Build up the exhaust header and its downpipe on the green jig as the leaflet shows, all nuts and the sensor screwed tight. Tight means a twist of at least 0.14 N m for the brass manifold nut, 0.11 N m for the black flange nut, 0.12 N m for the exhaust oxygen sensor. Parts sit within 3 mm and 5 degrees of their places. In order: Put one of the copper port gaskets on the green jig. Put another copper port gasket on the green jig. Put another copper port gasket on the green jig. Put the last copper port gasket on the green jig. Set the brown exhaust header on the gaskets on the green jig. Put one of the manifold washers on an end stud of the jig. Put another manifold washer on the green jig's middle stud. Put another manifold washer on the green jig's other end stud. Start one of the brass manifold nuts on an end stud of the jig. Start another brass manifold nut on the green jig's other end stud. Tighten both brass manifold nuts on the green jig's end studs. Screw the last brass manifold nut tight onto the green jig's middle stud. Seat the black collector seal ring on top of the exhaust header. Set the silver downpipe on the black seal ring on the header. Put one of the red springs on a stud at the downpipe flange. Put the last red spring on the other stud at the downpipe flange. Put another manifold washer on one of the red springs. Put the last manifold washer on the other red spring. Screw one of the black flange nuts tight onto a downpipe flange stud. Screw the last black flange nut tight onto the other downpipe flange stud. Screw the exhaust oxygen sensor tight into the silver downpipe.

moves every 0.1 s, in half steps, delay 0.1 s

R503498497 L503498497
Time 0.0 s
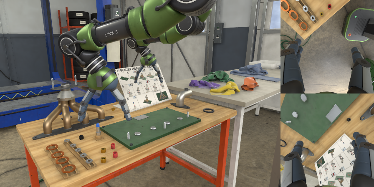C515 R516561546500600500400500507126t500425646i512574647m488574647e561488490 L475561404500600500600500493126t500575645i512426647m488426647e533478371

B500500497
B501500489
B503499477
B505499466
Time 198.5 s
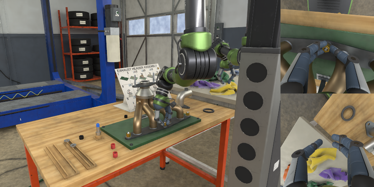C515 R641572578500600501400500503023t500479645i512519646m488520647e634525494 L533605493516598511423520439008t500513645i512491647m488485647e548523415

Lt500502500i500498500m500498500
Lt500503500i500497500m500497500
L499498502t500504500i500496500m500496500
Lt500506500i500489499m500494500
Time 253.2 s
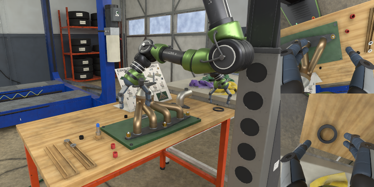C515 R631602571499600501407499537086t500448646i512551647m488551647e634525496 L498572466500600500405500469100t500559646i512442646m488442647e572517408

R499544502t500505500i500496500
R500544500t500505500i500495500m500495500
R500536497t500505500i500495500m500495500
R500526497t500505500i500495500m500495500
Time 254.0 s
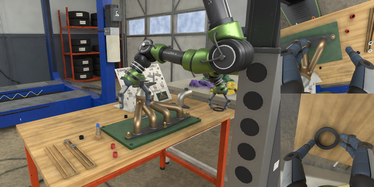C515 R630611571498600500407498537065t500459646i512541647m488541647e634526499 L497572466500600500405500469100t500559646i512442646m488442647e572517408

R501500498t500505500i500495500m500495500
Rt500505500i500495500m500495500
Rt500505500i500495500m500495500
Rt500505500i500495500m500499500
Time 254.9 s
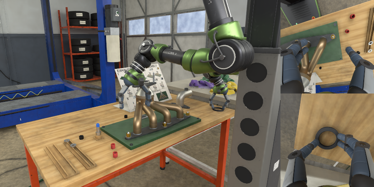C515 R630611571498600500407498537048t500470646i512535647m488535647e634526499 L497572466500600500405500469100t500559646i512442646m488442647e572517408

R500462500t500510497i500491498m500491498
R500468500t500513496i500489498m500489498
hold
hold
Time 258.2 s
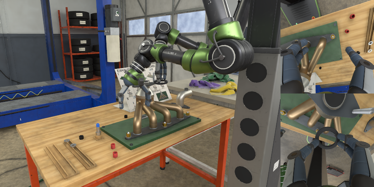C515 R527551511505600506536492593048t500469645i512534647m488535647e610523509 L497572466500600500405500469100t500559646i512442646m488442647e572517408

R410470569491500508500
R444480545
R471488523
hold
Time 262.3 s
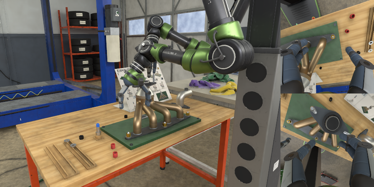C515 R519547514496599516521485597062t500460645i512539646m488539647e604521510 L497572466501600500405501470100t500559646i512442646m488442647e572517408

R621618488529426505500 L520502516502498501500
R625612512526420505500 L541504535503496502500
R630600536525416504500 L572506564506498505500
R630588554520412503500 L595510590511500506500
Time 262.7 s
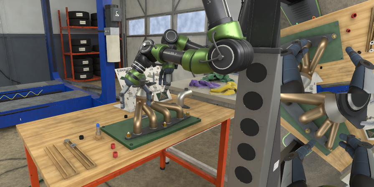C515 R534562510486595527490471595062t500460645i512539646m488539647e626526506 L499572467500600501405501469100t500559646i512442646m488442647e570517406

R632572571519408502500 L614512610512504507500
R632558581516406500500 L621514621515508507500
R632544591513406500500 L624512628516514505500
R633532597511406496500 L623512635519520505500
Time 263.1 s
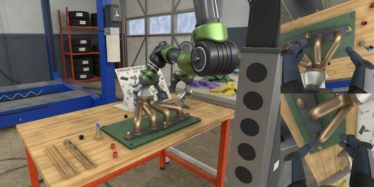C515 R554576519471591528450461577062t500460645i512539646m488539647e648524502 L512573481497600505405498470100t500559646i512442646m488442647e554518401

R633518599508406493500 L618512638520528503500
R633504599509408489500 L614512643522536502500
R633488599507408485500 L606512647523544500500
R633472597507410478500 L598514651524550499500
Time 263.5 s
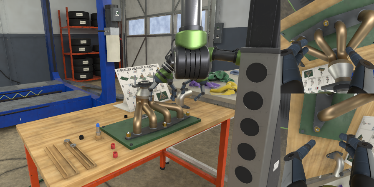C515 R573581533460591515419458541062t500460645i512539646m488539647e657521490 L530576502494599515402497480100t500559646i512442646m488442647e542523413

R631454593506414469500 L590514654522554497500
R629438586507416462500 L582516658522556497500
R622422575510424455500 L576518662521558496500
R613410563513430451500 L570520664521558493500
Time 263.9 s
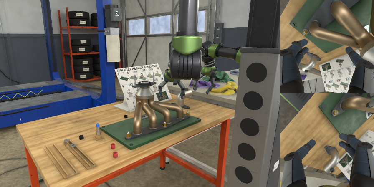C515 R596576549469595498405469491062t500460645i512539646m488539647e651521482 L547578528500596529400498509100t500559646i512442646m488442647e543525427

R595412547514444453500 L567522664519558492500
R574422532514458460500 L563522666517556491500
R546446519511474473500 L562524668517556491500
R523470510507486485500 L559524668516554490500
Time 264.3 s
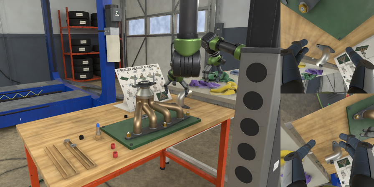C515 R613563557493600497409492459062t500460645i512539646m488539647e648521482 L558582553513593535408499538100t500559646i512442646m488442647e547526443

R508488503 L557526667516554490500
L551524662513550490500
L546520643512544491500
L534514616509534492500
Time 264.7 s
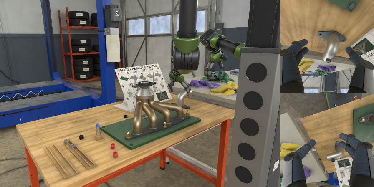C515 R616559559500600499412499453062t500460645i512539646m488539647e649521482 L568587579529589535422500563100t500559646i512442646m488442647e551522465

L522508576507522495500
hold
hold
hold
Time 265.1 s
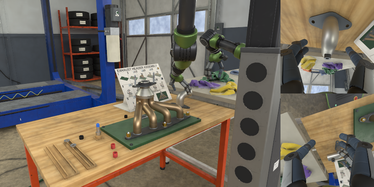C515 R616559559500600500412500453062t500460645i512539646m488539647e649521482 L573589594537587533433500574100t500559646i512442646m488442647e552515480

hold
R500498497
hold
hold
R498498496 L498496499
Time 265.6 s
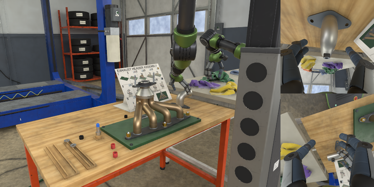C515 R616559559500600500412500453062t500460645i512539646m488539647e649521482 L573589595537587533433500574100t500559646i512442646m488442647e552515481

hold
hold
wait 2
L503514502500502500500t500495500i500506500m500505500
L507530511
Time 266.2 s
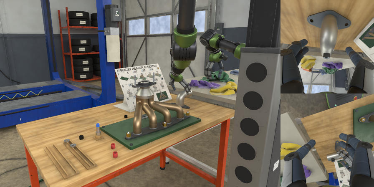C515 R615559559500600500412500453062t500460645i512539646m488539647e649521482 L573588595537587533433500574100t500559646i512442646m488442647e552515481

L510542513t500495500i500506500m500505500
L512544514t500495500i500506500m500505500
L511538511t500495500i500506500m500505500
L509532507t500495500i500506500m500505500
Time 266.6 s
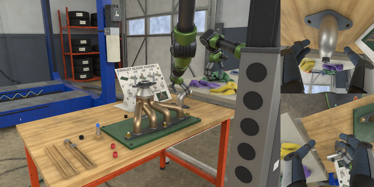C515 R615559559500600500412500453062t500460645i512539646m488539647e649521482 L574594597537587533433500575088t500553645i512449646m488447647e553511486

L509524505t500495500i500506500m500505500
L506518502t500495500i500506500m500505500
Lt500495500i500505500m500505500
Lt500495500i500505500m500505500
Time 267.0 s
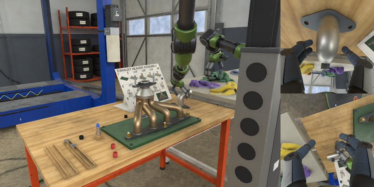C515 R615559559500600500412500453062t500460645i512539646m488539647e649521482 L576598598537587533434500575077t500548645i512455646m488453647e555507492

Lt500495500i500505500m500505500
Lt500495500i500505500m500505500
Lt500495500i500505500m500505500
Lt500495500i500505500m500505500
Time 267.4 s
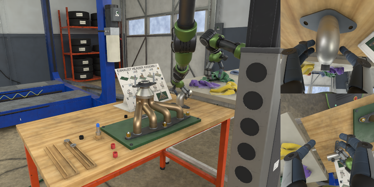C515 R615559559500600500412500453062t500460645i512539646m488539647e649521482 L576599598537587533434500575064t500541645i512461646m488459647e555507493

Lt500495500i500505500m500505500
Lt500495500i500505500m500505500
Lt500495500i500500501m500505500
Lt500495500i500499500m500505500
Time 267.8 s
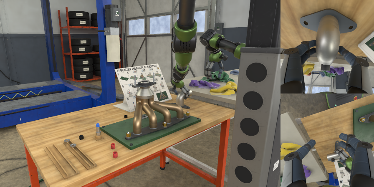C515 R615559559500600500412500453062t500460645i512539646m488539647e649521482 L576599598537587533434500575053t500536646i512466646m488464647e555507493

Lt500499500i500501500m500501500
Lt500488497i500511498m500509498
Lt500476492i500520495m500519495
L500498497501500498500t500467488i500526493m500526493
L500494497t500469488
L500488497t500469488i500526493m500527493
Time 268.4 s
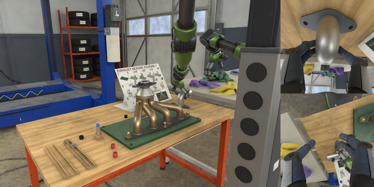C515 R615559559500600500412499453062t500460645i512539646m488539647e649521482 L576600598537587533433500575048t500532645i512467646m488467646e555507493

L500480497503500500500
L500470500
L501460498
L501456498
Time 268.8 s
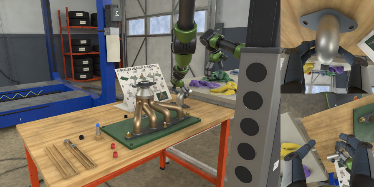C515 R615559559500600500412499453062t500460645i512539646m488539647e649521482 L576597598537586534433500575048t500531644i512467646m488467646e554508491

L500462497
hold
hold
hold
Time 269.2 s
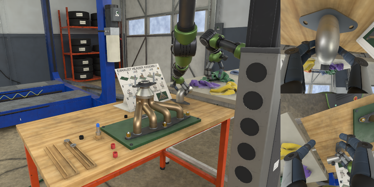C515 R615559559500600500412499453062t500460645i512539646m488539647e649521482 L576593598537586534434499575048t500531644i512467646m488467646e554511488

hold
L500494497
R498488496e499490502 L498484496501500498500e498490499
R498470496e499474502 L498468496e498474499
R500452497e499456502 L500448497e498458499
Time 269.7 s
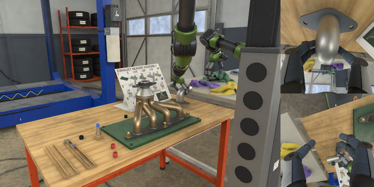C515 R615559559500600500412499453062t500460645i512539646m488539647e649521482 L576592598538586534434500575048t500531644i512467646m488467647e554511487

R500440497e499446502 L500436497e498448499
R501438496e499442502 L500432497e498442499
R501446496e500442500 L500442497e500440503
R501462496e500458500 L500460497e501454506
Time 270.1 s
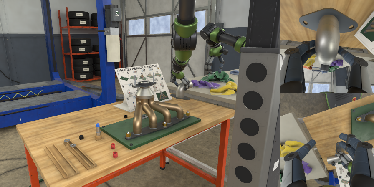C515 R615550559500600500412499453062t500460645i512539646m488539647e649514482 L576583598538586534434500575048t500531644i512467646m488467647e554504487

Re500478500 Le501472506
R500492497
hold
hold
L485480483500494497500
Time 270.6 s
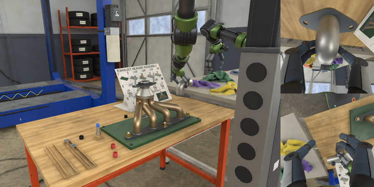C515 R615547559500600499412500453062t500460645i512539646m488539647e649509482 L576580598538586534433500575048t500531644i512467646m488467647e554498487

L466462468498484496500
L444440448498472493500
L426422432498462493500
L417412422499456492500
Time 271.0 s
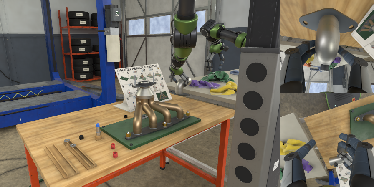C515 R615547559500600500412499453062t500460645i512539646m488539647e649509482 L572576595537586536429501570048t500531644i512467646m488467647e552502481

L412404418499452492500
L412400418499448494500
L413398419498448496500
L417396422498446499500
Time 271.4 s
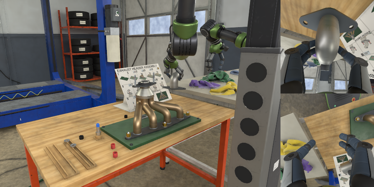C515 R615547559500600500412499453062t500460645i512539646m488539647e649509482 L559563584531585544414505551048t500531644i512467646m488467647e548509465

L415396423500446500500
L415396423500444503500
L417398422499442504500
L416400419499442504500
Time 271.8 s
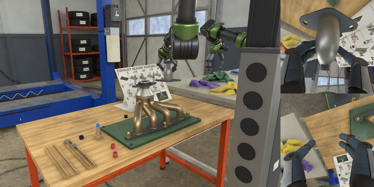C515 R615547559500600500412499453062t500460645i512539646m488539647e649509482 L546547572518585550403506525048t500531644i512467646m488467647e547511454

L416406416499440504500
L414414409498440503500
L412424405496438505500
L412438398498438503500
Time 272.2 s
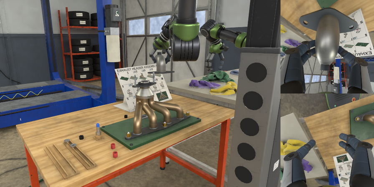C515 R615547559500600500412500453062t500460645i512539646m488539647e649509482 L532533560500585552400504494048t500531644i512467646m488467647e546512450

L410452394499438504500
L411468387500440503500
L412482385500442503500
L422496393502450501500
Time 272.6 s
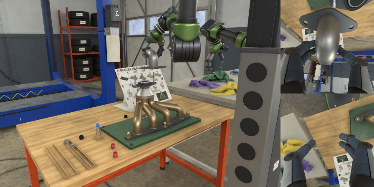C515 R615547559500600500412500453062t500460645i512539646m488539647e649509482 L518525544482585549407502463048t500531644i512467646m488467647e545513445

L435504408502458501500t500470489m500528491
L457504438
L477502464
L491498485
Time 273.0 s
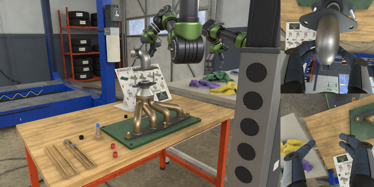C515 R615547559500600500412500453062t500460645i512539646m488539647e649509482 L507525529471585544419503442048t500531644i512467646m488467646e545513437

hold
hold
hold
L502502497502498501500
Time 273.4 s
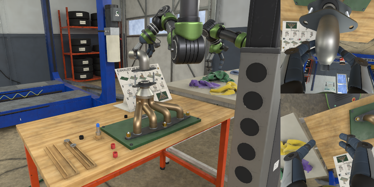C515 R615547559500600500412500453062t500460645i512539646m488539647e649509482 L506526528470585543420502440048t500531644i512467646m488467646e545513436

L504508498
L504512498
L503514500
L503512500
